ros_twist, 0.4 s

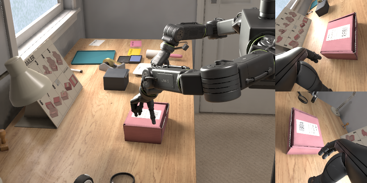R 442 -186 911, -6 -6 -100, 69 72 -8, 53, tips 13 6 105, 20 72 105, 5 72 105, -8 34 55, -18 33 50. L 466 195 917, -7 8 -99, -66 74 10, 81, tips 13 11 103, 20 -89 104, 5 -89 105, -8 -34 55, -18 -33 50. Base. Camera 306 1399 1590, 14 -89 -43, -99 -14 -2

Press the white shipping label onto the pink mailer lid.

right_twist: {linear: {x: -0.001, y: -0.029, z: 0.006}, angular: {x: 0.00, y: 0.02, z: -0.08}}
right_gripper: {position: 0.053}
right_thumb: {thumb_x: 0.000, thumb_y: 0.000, thumb_z: 0.000}
right_index: {index_x: 0.000, index_y: 0.000, index_z: 0.000}
right_middle: {middle_x: 0.000, middle_y: 0.000, middle_z: 0.000}
right_ring: {ring_x: 0.000, ring_y: 0.000, ring_z: 0.000}
right_little: {little_x: 0.000, little_y: 0.000, little_z: 0.000}
left_twist: {linear: {x: 0.000, y: -0.001, z: 0.000}, angular: {x: 0.00, y: 0.00, z: 0.00}}
left_gripper: {position: 0.081}
left_thumb: {thumb_x: 0.000, thumb_y: 0.000, thumb_z: 0.000}
left_index: {index_x: 0.000, index_y: 0.000, index_z: 0.000}
left_middle: {middle_x: 0.000, middle_y: 0.000, middle_z: 0.000}
left_ring: {ring_x: 0.000, ring_y: 0.000, ring_z: 0.000}
left_little: {little_x: 0.000, little_y: 0.000, little_z: 0.000}
cmd_vel: {linear: {x: 0.000, y: 0.000}, angular: {z: 0.000}}
